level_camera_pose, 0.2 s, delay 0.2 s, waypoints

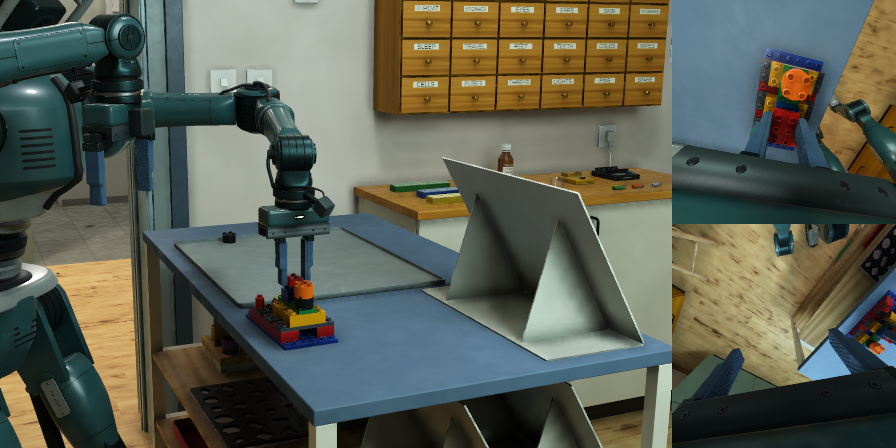R -297 217 1229, 0 100 0, 33 0 95, 110. L -69 405 1453, 0 100 -1, -91 -1 -41, 31. Base. Camera 503, 0 21 98, 100 0 0
R426554557500600500533500595110 L483601613500600499409499459031 B500500500

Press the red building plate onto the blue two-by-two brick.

L482602613499600499409499458022
